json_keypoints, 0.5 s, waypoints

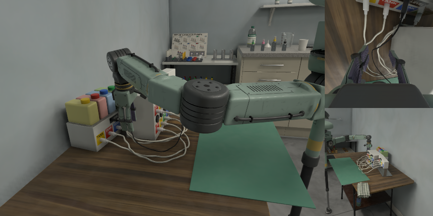R 761 -285 871, -4 -17 -98, -35 -92 18, 54. Base. Camera 710 484 1229, -9 -92 -37, -99 11 -4
{"arm": {"points": [766.5, -264.0, 989.4, 774.1, -250.5, 864.8, 748.5, -318.6, 877.7]}, "base": [0.0, 0.0, 0.000]}

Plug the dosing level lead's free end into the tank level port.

{"arm": {"points": [732.5, -242.5, 979.3, 727.1, -285.7, 867.0, 719.9, -302.3, 875.6]}, "base": [0.0, 0.2, 0.001]}
